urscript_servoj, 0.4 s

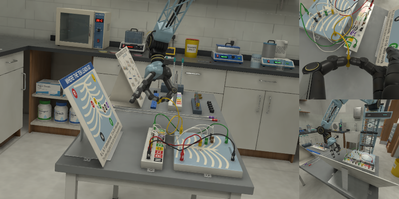R joints 29 82 -22 70 -127 -72 96, 630 -347 928, -2 61 -79, 99 14 8, 3, tips 0 -16 158, 30 105 171, 0 10 161, -30 109 169. Torso joints 831. Camera 908 1137 1298, -15 -96 -24, -99 13 9
servoj([0.5077, 1.4274, -0.3796, 1.2169, -2.2118, -1.2502, 1.6745])
rq_move(250)
set_thumb([0.000, -0.016, 0.158])
set_index([0.030, 0.105, 0.171])
set_middle([0.000, 0.010, 0.161])
set_ring([-0.030, 0.109, 0.169])
set_torso([0.831])

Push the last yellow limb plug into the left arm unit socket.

servoj([0.5644, 1.5754, -0.2334, 1.0734, -2.1216, -1.5270, 1.8151])
rq_move(255)
set_thumb([0.000, -0.002, 0.149])
set_index([0.030, 0.101, 0.173])
set_middle([0.000, -0.013, 0.146])
set_ring([-0.030, 0.101, 0.173])
set_torso([0.832])
